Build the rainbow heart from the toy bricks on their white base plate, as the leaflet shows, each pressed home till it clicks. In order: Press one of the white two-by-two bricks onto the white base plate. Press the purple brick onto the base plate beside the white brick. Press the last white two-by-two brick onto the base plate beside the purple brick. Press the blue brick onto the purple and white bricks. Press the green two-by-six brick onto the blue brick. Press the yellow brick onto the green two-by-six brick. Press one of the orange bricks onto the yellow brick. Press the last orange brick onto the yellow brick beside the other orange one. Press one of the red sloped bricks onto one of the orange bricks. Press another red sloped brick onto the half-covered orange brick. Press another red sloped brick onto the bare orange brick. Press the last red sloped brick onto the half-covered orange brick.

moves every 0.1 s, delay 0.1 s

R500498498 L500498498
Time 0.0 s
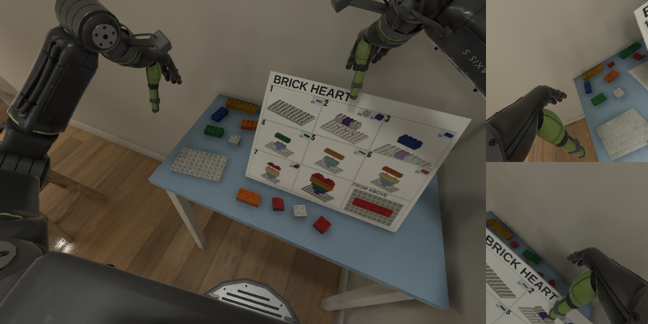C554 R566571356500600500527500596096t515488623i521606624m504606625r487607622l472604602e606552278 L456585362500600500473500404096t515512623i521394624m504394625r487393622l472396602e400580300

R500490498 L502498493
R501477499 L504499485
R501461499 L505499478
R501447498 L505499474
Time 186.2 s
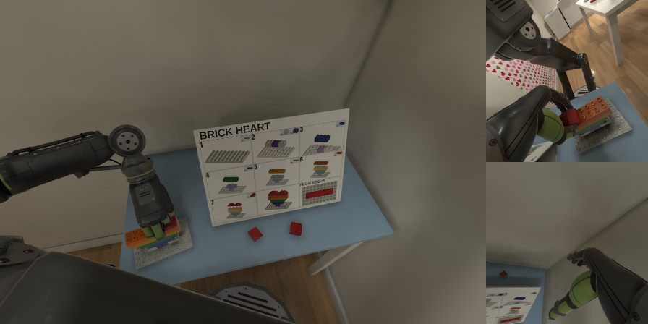C554 R567526355500600500527500596096t515488623i521606624m504606625r487607622l472604602e593524281 L449633295499600495462504592027t516475624i524434626m507433625r490457556l478458551e383575281

L500502498500500500500
Lt500486497i498509497
hold
hold
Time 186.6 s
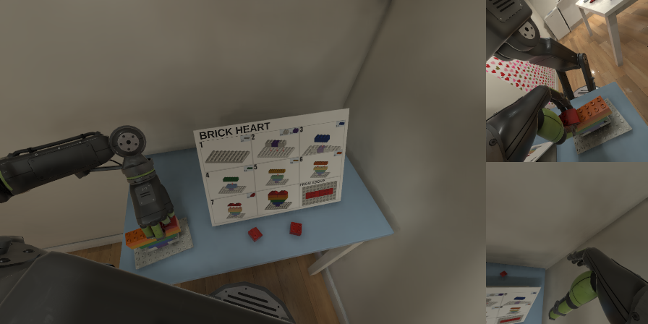C554 R567526355500600500527500596096t515488623i521606624m504606625r487607622l472604602e593524282 L449634295499600495462504592027t516475624i524434626m507433625r490457556l478458551e383575281

L501501499
hold
hold
L500504499500500499500t502477494i499513497m499508498r500500501l501500501
L500507499t503468489i498517495m499512496
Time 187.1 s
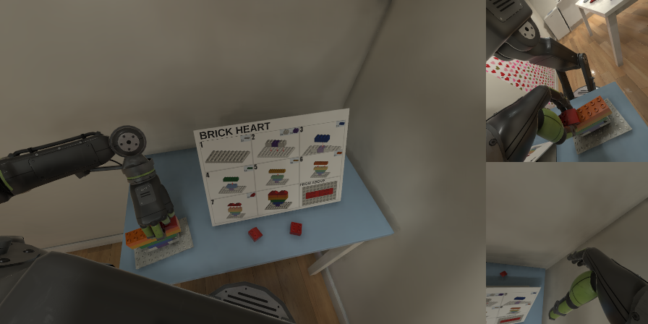C554 R567526356500600500527500596096t515488623i521606624m504606625r487607622l472604602e593524282 L449634295499600495462504592026t516475624i524434626m506433625r490457556l478458551e383575281

L500509498501500499500t503467488i498518494
L500509498501500498500m500513495
L500509498r500500499l500500499
hold
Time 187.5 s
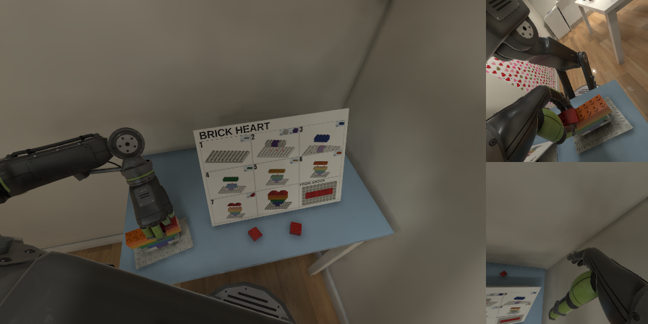C553 R566526356500600500527500596096t515488623i521606624m504606625r487607622l472604602e593524282 L449635296501600497462504592025t516474624i524434626m507433624r490457557l478458551e382574281

L500509499499500501500
L501508499499500503500
L501504499499500502500
L500500498
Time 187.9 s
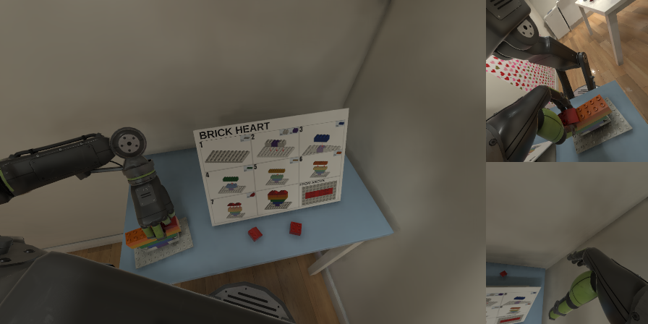C553 R567526356500600500527500596096t515488623i521606624m504606625r487607622l472604602e593524282 L449635296499600496461504592025t516474624i524434626m507433624r490457556l478458551e383575281

L500500498
hold
hold
hold
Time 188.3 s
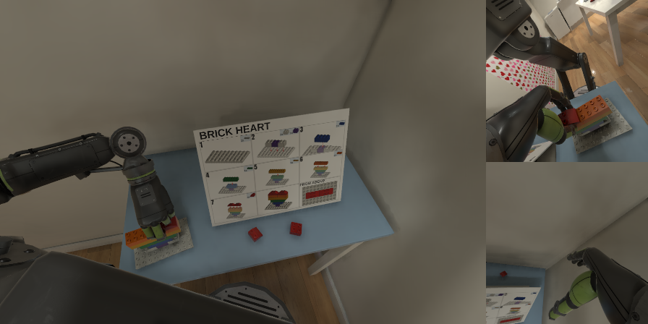C554 R566526355500600500527500596096t515488623i521606624m504606625r487607622l472604602e593524282 L449634295499600496461504592025t516474624i524434626m507433625r490457556l478458551e383575281

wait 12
L500500499t501483496i498509498m499507498
L500499499t501500500i500501500m500501500
Lt500502500i500498500m500498500
L501499499t500504500i500496500m500496500
Lt500509500i500489500m500489500r500501502l500501501
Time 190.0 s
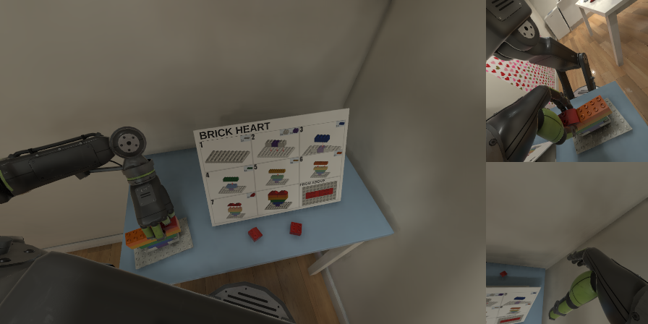C554 R567526355500600500527500596096t515488623i521606624m504606625r487607622l472604602e593524282 L449634295499600495461504592031t516477624i524432626m507431625r490457556l478458551e383575281

L500497499t499512500i500487499m500488500r500503503l501502505
L500485498t499508500i500491499m500493500r500502506l500501504
L503471498t499503500i499497500r500501504l501502504
L514461499501498500500t500499500l500501504
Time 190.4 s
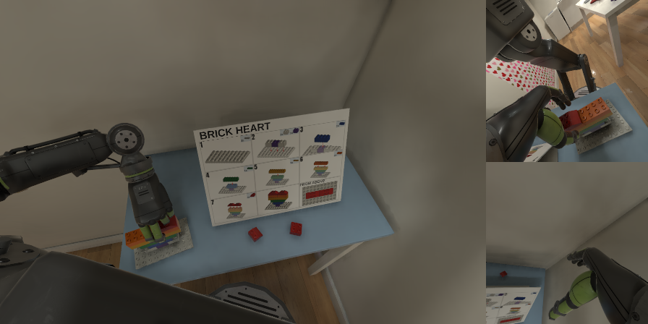C554 R567526355500600500527500596096t515488623i521606624m504606625r487607622l472604602e593524281 L449628295499600495461504592052t515487624i524420625m507420625r490460561l478460555e383573281

L527460500502497500500r500499504l501501504
L542481501503496500500
L553507502503494500500r500500502e532532528
L557521502503494500500r500500502l500500501
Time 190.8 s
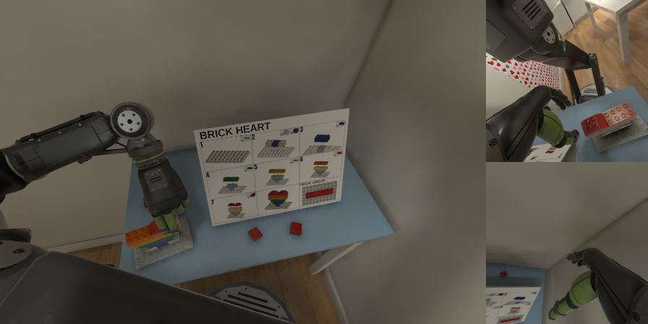C554 R567526356500600500527500596096t515488623i521606624m504606625r487607622l472604602e593524282 L466621296499600499455500589050t515486624i523420626m507421625r490459565l479461559e392581290

L557524502504494499500r500501501
L556525501505493499500
L555526501505493499500r500501501
L554528501504494500500
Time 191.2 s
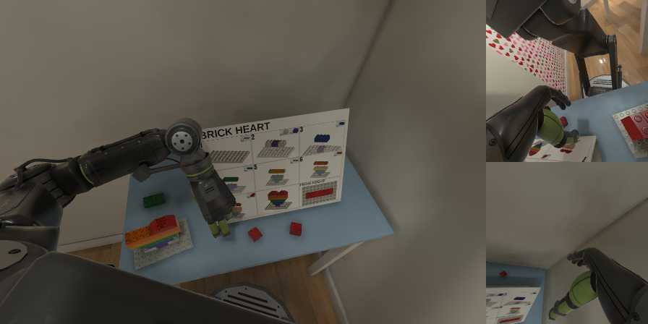C554 R566526355500600500527500596096t515488623i521606624m504606625r487607622l472604602e593524281 L490632297499600505447495585050t515486624i523420626m507421625r490460566l479461560e410595298

L552529501504495500500
L543530501503496499500
L531530501503497499500
L518527500
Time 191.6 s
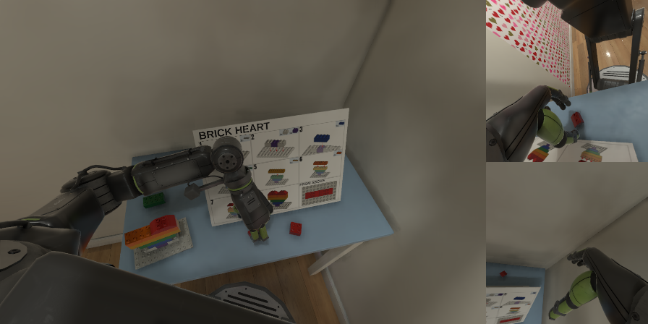C554 R566526355500600500527500596096t515488623i521606624m504606625r487607622l472604602e592524281 L509645298498600509442492581050t515486624i523420626m507421625r491460566l479461560e426604300

L508521499
L501512499
hold
hold
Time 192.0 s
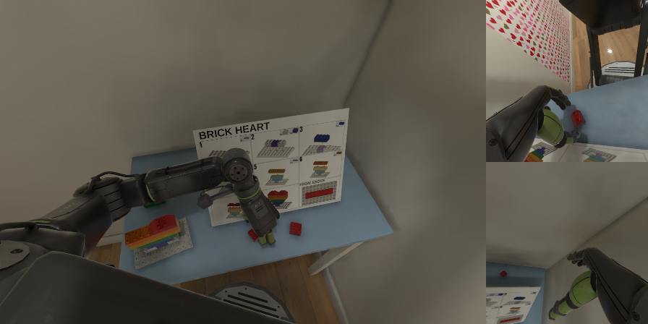C554 R566526355500600500527500596096t515488623i521606624m504606625r487607622l472604602e593524281 L511651298499600510442491581050t515486624i523420626m507421625r491460566l479461560e428606299

L500499499
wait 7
L499499500
hold
hold
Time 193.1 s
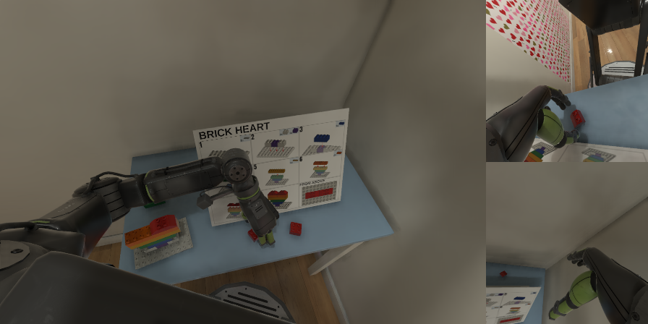C554 R566526355500600500527500596096t515488623i521606624m504606625r487607622l472604602e593524281 L511651298499600510442491581050t515486624i523420626m507421625r491460566l479461560e428606298

hold
L500509498500499500500t500497500i500502500m499501500
L500518498t501487498i500507499m499506499r500499498l500499498
L500519498t500495500i500503500m500502500r499500500l500499500
L499514499t501485497i500508498m500508498r500499498l500500498
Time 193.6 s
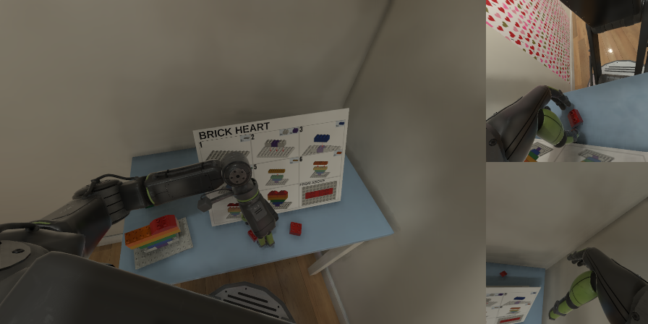C554 R566526355500600500527500596096t515488623i521606624m504606625r487607622l472604602e593524281 L511656298499600510441492580040t516479624i523425625m506424625r490460565l479461559e428608297

L500507499t499504501i500499500m500500501r500500501l500500501
Li500499500
L500499499t499509501
Lt500504500m500499500
